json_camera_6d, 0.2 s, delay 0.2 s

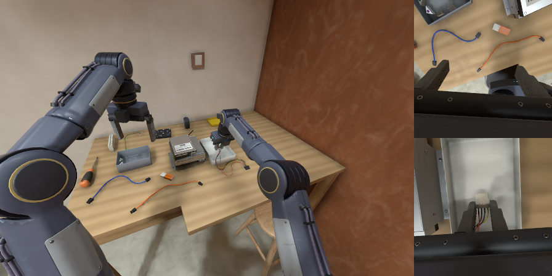R 62 47 786, -14 58 80, 93 -21 31, 22. L -246 -5 527, 0 83 55, 99 7 -10, 110. Base. Camera 532, 0 -83 -56
{"right": {"position": [0.062, 0.047, 0.786], "rotation": [-0.347, -0.789, 0.506, 0.927, -0.207, 0.313], "gripper": 0.022}, "left": {"position": [-0.246, -0.005, 0.527], "rotation": [0.124, -0.550, 0.826, 0.992, 0.068, -0.103], "gripper": 0.110}, "base": [0.000, 0.000, 0.000]}

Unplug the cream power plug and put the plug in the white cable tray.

{"right": {"position": [0.063, 0.072, 0.802], "rotation": [-0.347, -0.790, 0.505, 0.927, -0.207, 0.313], "gripper": 0.000}, "left": {"position": [-0.246, -0.005, 0.527], "rotation": [0.124, -0.551, 0.825, 0.992, 0.068, -0.103], "gripper": 0.110}, "base": [0.000, 0.000, 0.000]}
